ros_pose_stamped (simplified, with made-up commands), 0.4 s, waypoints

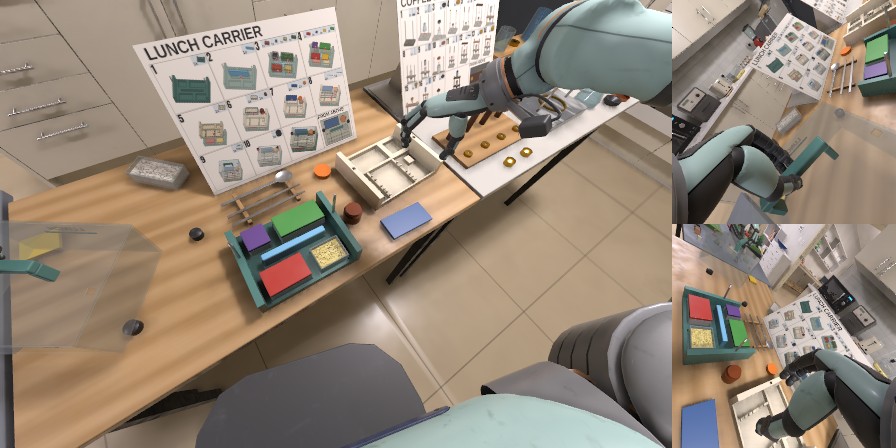R 450 -280 213, 0 0 -100, 67 74 0, 53, tips 13 6 105, 18 72 105, 4 72 105. L 408 352 185, 0 0 -100, -95 31 0, 10, tips 14 -27 104, 17 -49 106, 4 -49 105. Base. Camera 180 -22 507, 47 -19 -86, -28 -96 6
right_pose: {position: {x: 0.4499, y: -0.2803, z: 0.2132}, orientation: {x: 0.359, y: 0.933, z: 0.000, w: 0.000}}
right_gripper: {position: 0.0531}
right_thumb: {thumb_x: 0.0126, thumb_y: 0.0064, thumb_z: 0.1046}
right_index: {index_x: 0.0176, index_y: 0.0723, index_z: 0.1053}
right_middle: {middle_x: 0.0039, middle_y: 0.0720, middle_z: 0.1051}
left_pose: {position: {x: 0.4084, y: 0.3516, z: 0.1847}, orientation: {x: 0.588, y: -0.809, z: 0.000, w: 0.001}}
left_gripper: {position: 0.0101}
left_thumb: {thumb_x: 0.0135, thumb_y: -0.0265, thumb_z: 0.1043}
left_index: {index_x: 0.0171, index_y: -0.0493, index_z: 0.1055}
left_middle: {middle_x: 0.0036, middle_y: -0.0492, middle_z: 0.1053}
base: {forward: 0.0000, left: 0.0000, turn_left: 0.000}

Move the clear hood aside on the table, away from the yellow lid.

right_pose: {position: {x: 0.4498, y: -0.2806, z: 0.2130}, orientation: {x: 0.359, y: 0.933, z: 0.000, w: 0.000}}
right_gripper: {position: 0.0528}
right_thumb: {thumb_x: 0.0124, thumb_y: 0.0063, thumb_z: 0.1046}
right_index: {index_x: 0.0175, index_y: 0.0729, index_z: 0.1053}
right_middle: {middle_x: 0.0031, middle_y: 0.0726, middle_z: 0.1049}
left_pose: {position: {x: 0.3935, y: 0.3417, z: 0.1882}, orientation: {x: 0.456, y: -0.890, z: 0.000, w: 0.000}}
left_gripper: {position: 0.0000}
left_thumb: {thumb_x: 0.0161, thumb_y: -0.0523, thumb_z: 0.0933}
left_index: {index_x: 0.0169, index_y: -0.0323, index_z: 0.0982}
left_middle: {middle_x: 0.0041, middle_y: -0.0397, middle_z: 0.1010}
base: {forward: 0.0001, left: 0.0001, turn_left: 0.000}
